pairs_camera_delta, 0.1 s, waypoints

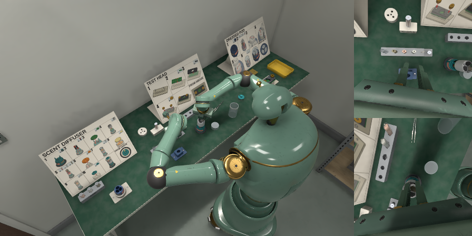R 159 -2 1410, 12 40 91, 93 28 -25, 14. L -19 87 1303, -11 32 94, 89 -40 24, 24. Base. Camera 2090, -6 -60 -79

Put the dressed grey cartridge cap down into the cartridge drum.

R: position x=+0 y=+0 z=-1 rotation rx=+0.6 ry=+0.3 rz=-0.3 grip=+10 | L: position x=+0 y=-1 z=+0 rotation rx=+0.0 ry=+0.2 rz=+0.6 | base forward=+0 left=+0 turn_left=-0.1
